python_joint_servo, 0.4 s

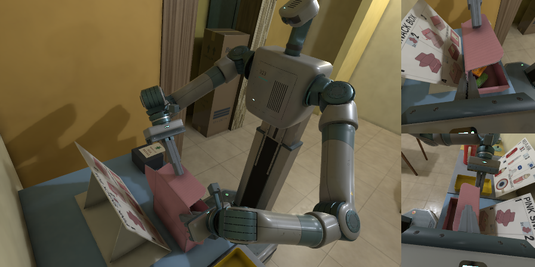R joints 54 14 -39 96 -105 91 -30, 627 55 1064, 0 68 -74, 100 0 0, 0. L joints 48 34 -38 83 -89 84 -59, 667 157 972, 0 -71 -70, -100 0 0, 2. Torso joints 786. Base. Camera 983 491 1595, -59 -60 -55, -76 63 13
right.servo_j([0.940, 0.251, -0.674, 1.672, -1.828, 1.581, -0.531])
right.gripper.move(0.000)
left.servo_j([0.842, 0.601, -0.657, 1.454, -1.546, 1.469, -1.027])
left.gripper.move(0.002)
torso.move(0.786)
base.move(0.000, 0.000, 0.000)

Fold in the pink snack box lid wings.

right.servo_j([0.972, 0.337, -0.584, 1.484, -1.728, 1.609, -0.761])
left.servo_j([0.841, 0.601, -0.657, 1.454, -1.546, 1.469, -1.028])
left.gripper.move(0.000)
